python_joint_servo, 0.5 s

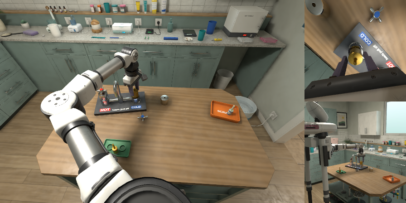R joints -44 93 91 78 86 89 -94, 842 50 948, 1 -1 -100, -86 51 -1, 48. Torso joints 668. Base. Head -4 46. Camera 251 -6 1461, 70 -5 -72, -8 -100 0
arm.servo_j([-0.770, 1.628, 1.582, 1.367, 1.509, 1.559, -1.634])
arm.gripper.move(0.048)
torso.move(0.668)
base.move(0.000, 0.000, 0.000)
head.move(-0.078, 0.798)

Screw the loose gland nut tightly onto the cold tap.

arm.servo_j([-0.767, 1.621, 1.576, 1.361, 1.517, 1.567, -1.531])
arm.gripper.move(0.029)
